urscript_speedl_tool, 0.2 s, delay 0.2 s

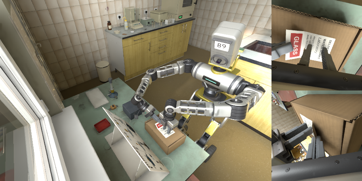R 126 733 573, 71 50 -50, -29 85 45, 0. L 164 740 514, -1 100 -1, 54 0 -84, 27. Base. Camera 831, -3 63 78, 100 4 0

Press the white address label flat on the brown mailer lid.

speedl(in_tool([-0.001, -0.010, -0.001, -0.01, -0.01, -0.01]), a=5) # right
rq_move(226) # right
speedl(in_tool([0.000, 0.000, 0.000, 0.00, 0.00, 0.00]), a=5) # left
rq_move(191) # left
set_base([0.000, 0.000, 0.00])
